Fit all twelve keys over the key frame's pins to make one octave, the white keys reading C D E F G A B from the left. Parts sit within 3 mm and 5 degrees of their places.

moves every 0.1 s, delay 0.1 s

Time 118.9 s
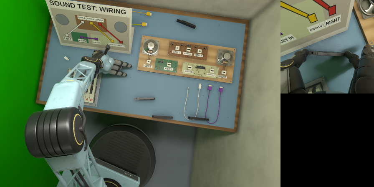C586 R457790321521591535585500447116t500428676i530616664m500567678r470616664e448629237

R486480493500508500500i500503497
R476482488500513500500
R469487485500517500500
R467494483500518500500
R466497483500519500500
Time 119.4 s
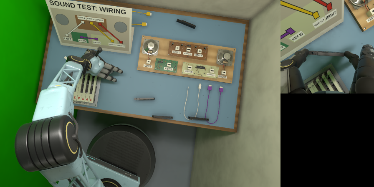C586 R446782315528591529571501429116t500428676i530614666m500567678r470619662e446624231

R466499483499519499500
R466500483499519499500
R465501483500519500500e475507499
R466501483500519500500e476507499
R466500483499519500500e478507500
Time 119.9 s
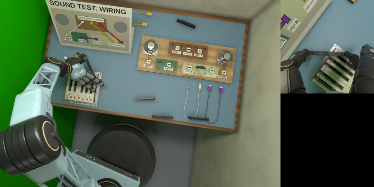C586 R427781305537591518541501409116t500428676i530614666m500567678r470619662e433626229

R467500483499519500500e480508501
R467500483499519500500
R467500484500518500500
R470500485500517500500
R474500486499515500500e496508508
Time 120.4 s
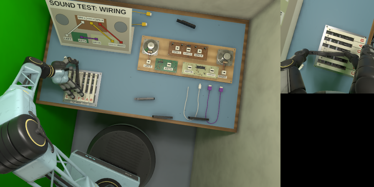C586 R409781296540591504507501400116t500428676i530614666m500567678r470620662e422630229

R480500490499511500500e502507509
R486501493500508500500e504506508
R489501494500506500500e505505507
R493501497500504500500e505504507
R496504498499503500500e502504505
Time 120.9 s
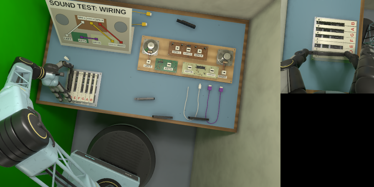C586 R400781291541591496489501401116t500428676i530614666m500567678r470620662e422633233

R497506497499503501500
hold
hold
R500500500
hold
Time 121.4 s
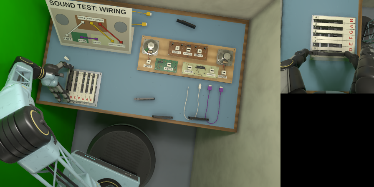C586 R399783290540591494486500401116t500428676i530614666m500567678r470620662e422635234

hold
R501502500501500501500
R502504499501499502500
R502505499500499502500
R501504500
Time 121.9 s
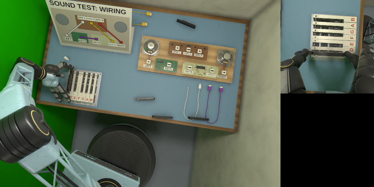C586 R399785290539592495487501401116t500428676i530614666m500567678r470620662e422634235

R500504500
R500503500
R501503500
R501503500
hold
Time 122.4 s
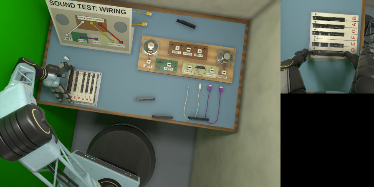C586 R399787290538592495487500401116t500428676i530614666m500567678r470620662e422635235

hold
R500500500
hold
hold
R500501499
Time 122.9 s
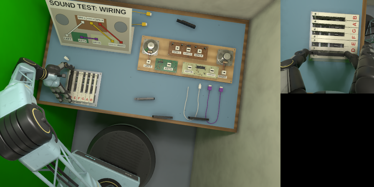C586 R399787290538592495487500401116t500428676i530614666m500567678r470620662e422636236

R500502499
hold
hold
R500500500
hold
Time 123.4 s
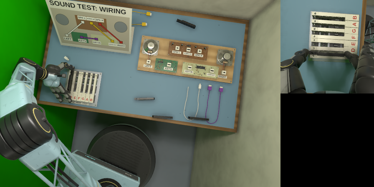C586 R399787290538592495487500401115t500428676i530614666m500567678r470620662e422636236

hold
hold
Rt500501500i500504497m500498500
R501501500t500501500i500501499m500499500
Rt500499500i500501500m500501500
hold
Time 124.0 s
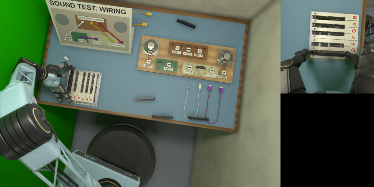C586 R399787290538592495487500401116t500428676i530614666m500567678r470620662e422636236

Rt500498500i500501499m500501500
Rm500502500
Rt500496500m500505500
Rt500494500i500505497m500510500r500502498
Rt500496500i500508494m500510500r500504497
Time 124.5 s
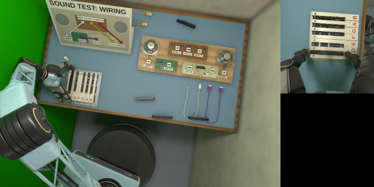C586 R399787290538592495487500401120t500426676i530614666m500569678r470620662e422636236

Rt500499500i500508494m500507500r500504496
Ri500505495r500504496
Ri500503497r500503497
Ri500504496m500500501
Ri500503497m500499501
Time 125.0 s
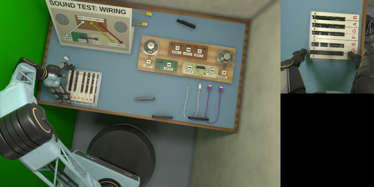C586 R399788290538592495487500401133t500423676i530620661m500579678r470624658e422636236

Rm500498501
Ri500503497m500497500
R500499500i500503497m500496500
R500496500i500503497m500496500
R501494500i500503497
R503493500501500500500i500503497
R505493501i500504496
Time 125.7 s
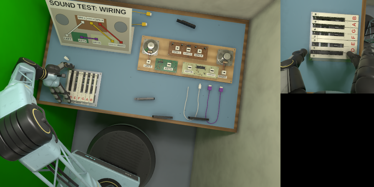C586 R399786290538592495487500401130t500422676i530617664m500576678r470624657e423635235

R507493502502499500500
R512492505503497500500i500506495
R521490509505495499500
R532488513507493499500
R540486517508491499500i500505496
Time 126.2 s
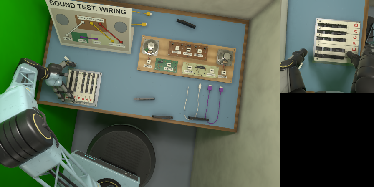C586 R405782293539592501491505401130t500422676i530617664m500575678r470624657e426631232

R546485520509490499500i500505496
R548487521511490499500i500505496
R549489521512490498500i500504496e508484482
R550491521512489498500e502487484
R548493520512489498500e500490487
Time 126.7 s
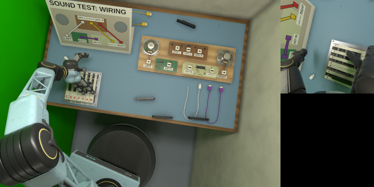C586 R430775304538589525509523403130t500422676i530623659m500575678r470624657e434621224

R544494517511491499500e499492490
R540495514509491500500e497495492
R536493512507492500500
R534490511505493500500
R533489512504493500500e501497495
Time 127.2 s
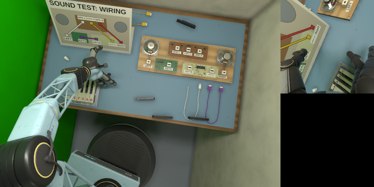C586 R453772313533583546526539411130t500422676i530624657m500575678r470624657e434617219

R534489512503493500500e506497497
R534489512502494500500
R536489513502494501500
R526492510502495501500e526496502
R511496504e510498500
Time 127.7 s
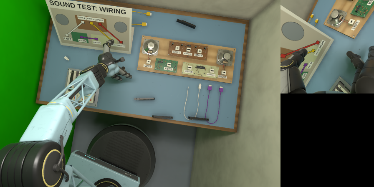C586 R471766320526581553536543417130t500422676i530624657m500575678r470624657e442615218

Re502500500
Re500500500
Re500500500
Re501500500
Re500500500
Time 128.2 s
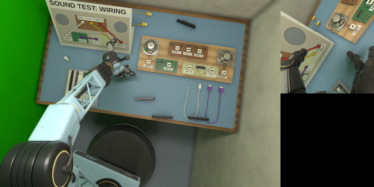C586 R474765321525580555538544418130t500422676i530624657m500575678r470624657e445614218

hold
R508498503500498500500
R518497507499496501500
R526496510499495502500
R527495511500495501500
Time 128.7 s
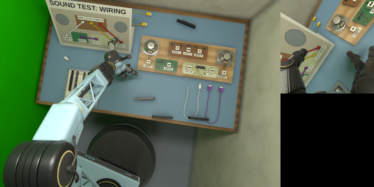C586 R477764323523581555540543419130t500422676i530624657m500575678r470624657e449614219

R525495510500495501500
R523496509500495502500
R523496509501495502500
R523496509501495502500
R523496509500495502500
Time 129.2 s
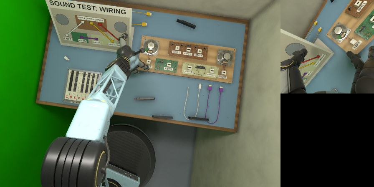C586 R490763328516581556546544423130t500422676i530624657m500575678r470624657e468614220

R523497511501494501500
R525499512501494500500
R528498512502494500500
R527499513502494500500
R532504517502493500500
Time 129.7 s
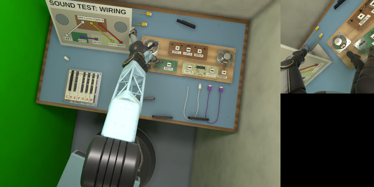C586 R503761334510581558554545429130t500422676i530624657m500575678r470624657e486617219

R536510522501491498500
R540514526501489497500
R541516528501489497500
R544516530499489496500
R545514531497489495500
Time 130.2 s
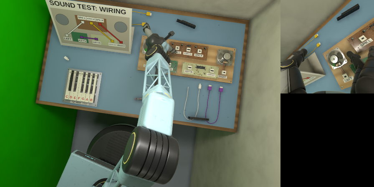C586 R523767346503580560567543440130t500422676i530624657m500575678r470624657e508629224

R544513531495489493500e514532524
R545513530494490492500e507534527
R545514530493491491500e498536532
R541516530492491489500e492539535
R537517528492492488500
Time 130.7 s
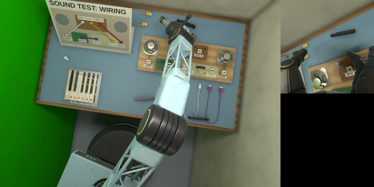C586 R548775362502586552583528451130t500422676i530624657m500575678r470624657e514647238

R533517524492494489500
R526515519494496490500
R518512514495497492500
R511508509497498494500
R507505506
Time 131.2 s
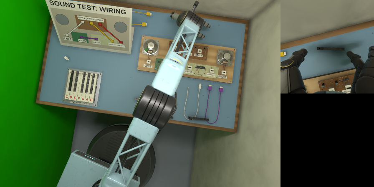C586 R564783374511591540591506459130t500422676i530624657m500575678r470624657e511668253

R504504504499500498500
R503503503499500498500
R502505503499500498500
R504505502
R503504501500500499500
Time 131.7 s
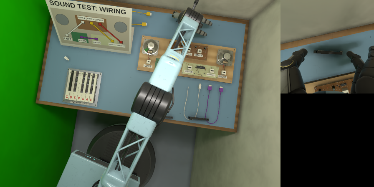C586 R567786376515591538592501460130t500422676i530624657m500575678r470624657e509673256

hold
hold
R500499500
hold
R500503499500499500500
R500507497
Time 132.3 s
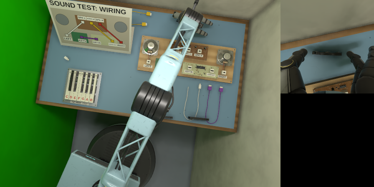C586 R568787376516591538592500460130t500422676i530624657m500575678r470624657e509674257

R501512497
R500514498
R500514499
R500510500
R500505500
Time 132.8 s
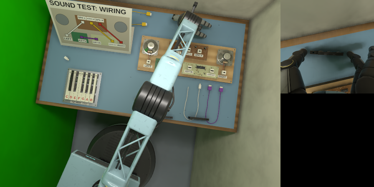C586 R568793375516591538592500461130t500422676i530624657m500575678r470624657e510677257

hold
hold
R500500500
hold
Rt500504500m500496500
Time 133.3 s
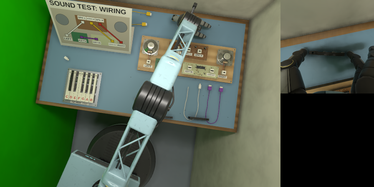C586 R568794375516591538592500461130t500422676i530624657m500575678r470624657e511678257

Rt500508500m500492500
Rt500510500m500490500
Rt500499500m500498500
Rt500499500i500496503m500499500r500496503
Rt500500501i500495505m500498500r500495505
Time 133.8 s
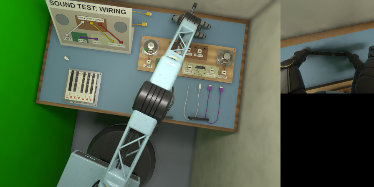C586 R568794376516591538592500461118t500428676i530624657m500569678r470624657e511678257

R500498500t500502500i500495504m500497500r500495504
R500495500t500503500i500495504m500496501r500495504
R500492500499500500500t500503500r500498501
R500492499i500498502
R498492499499500501500
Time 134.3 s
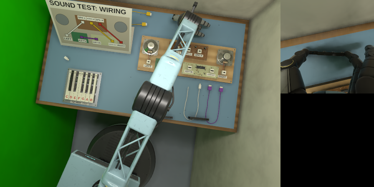C586 R568792376516591537592500461116t500428676i530617663m500567678r470613666e510677257

R496490499499501502500i500498501
R491485498499502505500i500499500
R483481495498503509500
R475476489498504512500
R466474483499504514500
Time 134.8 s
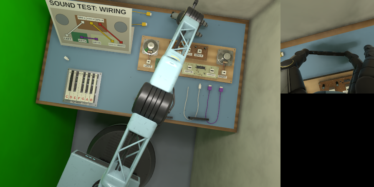C586 R562784374508593535590508457116t500429676i530616664m500567678r470613666e510672256

R461475476502505514500
R460480470504506513500
R460485466505506511500
R459488463506506509500e507455463
R459490462507506508500e509459461
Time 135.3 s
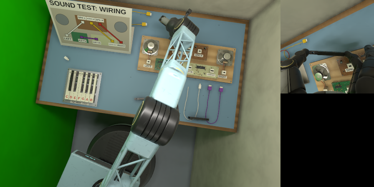C586 R541774359492591541581530450116t500429676i530616664m500567678r470613666e511650242

R460491462508507507500
R459493463507508505500
R457494464505509504500
R455495466503509503500
R455498468502510502500
